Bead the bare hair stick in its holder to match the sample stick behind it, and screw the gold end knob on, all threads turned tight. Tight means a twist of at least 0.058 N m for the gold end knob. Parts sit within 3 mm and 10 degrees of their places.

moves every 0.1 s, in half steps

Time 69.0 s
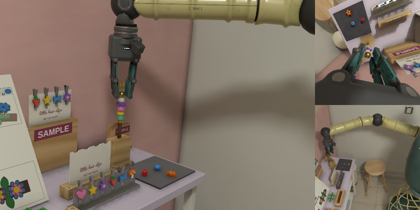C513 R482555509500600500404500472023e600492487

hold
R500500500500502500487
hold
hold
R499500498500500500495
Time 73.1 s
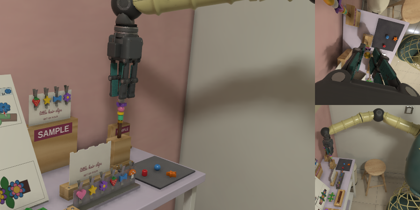C513 R482555509500600500579500439023e597475480

R499500498500392500500
R499500498500394500500
R500500500500394500500
R500500500500394500500
R500500500500394500500
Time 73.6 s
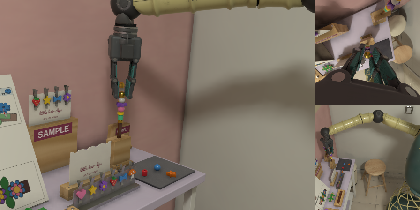C513 R482555509500600500594500534023e598480483

R502500499500394500500
R502500499500392500500
R500498500500392500500
R499498498500392500500
R499500498500394500500
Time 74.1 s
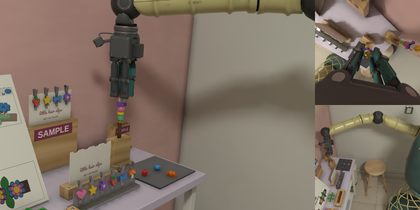C513 R482555509500600500523500597023e599484485

R500500500500394500500
R501500502500396500500
R500500500500398500500
R499500498500398500500
R500500500500398500500
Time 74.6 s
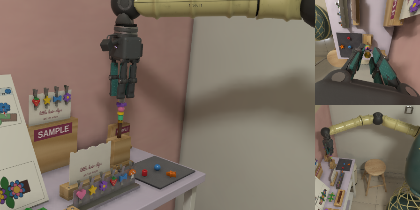C513 R482555509500600500433500574023e600488486

R500500500499398498500
R500500500499398498500
R499500498500398500500
R502500499500398500500
R502498499500422500500
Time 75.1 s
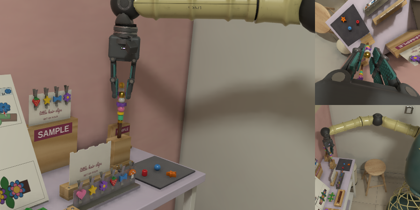C513 R482555509500600500401500488023e600491487

R500500500500462500500
hold
R499500498500498500500
R500498500500500500487
R500498500
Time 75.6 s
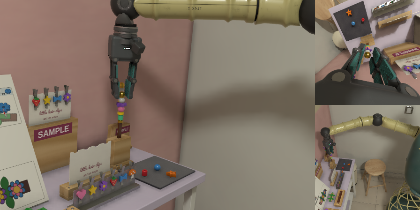C513 R482555509500600500404500471023e600491487

hold
R499500498500500500495
hold
R500500500500500500495
R500500500500522500500e500482496
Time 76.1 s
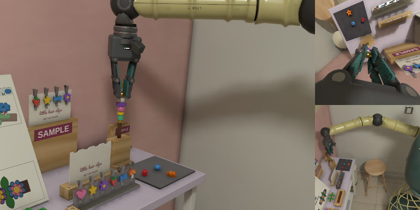C513 R482555509500600500404500471013e600491487

R502500499500564500500
R502500499500592500500
R500500500500602500500
R500500500500602500500
R500500500500602500500
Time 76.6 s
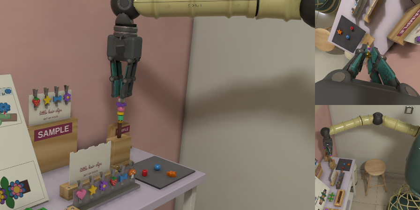C513 R482555509500600500412500547013e600487486

R500500500502602499500
R500500500502604499500
R500500500500606500500e498478492
R502500499500608500500
R502500499500608500500
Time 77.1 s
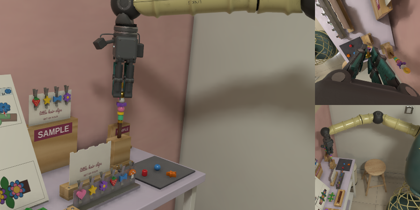C513 R482555509500600500489500599013e599483485

R500500500500606500500
R500500500500606500500
R499500498502606499500
R499500498502608499500
R500500500500608500500
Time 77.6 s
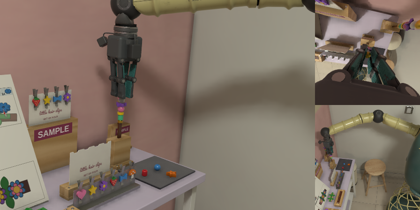C513 R482555509500600500577500563013e598479483

R501502502500608500500
R501502502500606500500
R500502500500606500500
R500502500500606500500
R499502498501608497500
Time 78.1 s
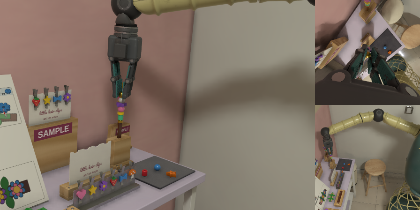C513 R482555509500600500595500470013e597475481

R501502497501608497500
R502502499500606500500e491476484
R500502500500596500510
R500502500500560500500
hold
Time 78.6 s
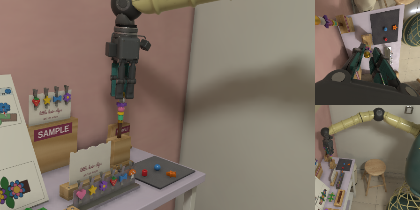C513 R482555509500600500540500408023e595471477

hold
hold
hold
R500500500500496500500
R500500500500474500500
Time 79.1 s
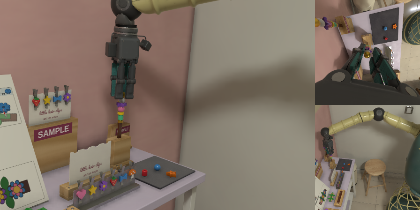C513 R482555509500600500540500408023e595471477

R500498500500446500500
R500498500500418500500
R500498500500400500500
R502500499500394500500
R500500500500392500500
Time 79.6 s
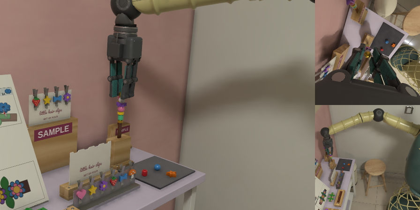C513 R482555509500600500587500451023e597475480

R500500500500392500500
R500500500500392500500
R501500497500394500500
R500500500500394500500
R500498500500392500500
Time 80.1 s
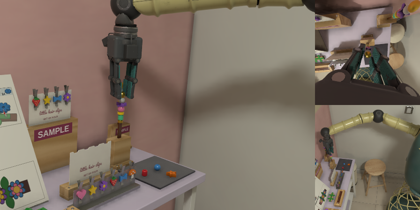C513 R482555509500600500583500556023e598480483

R500500500500392500500e503508505
R500500500500394500500
R499500498500396500500
R500500500500396500500
R500500500500398500500
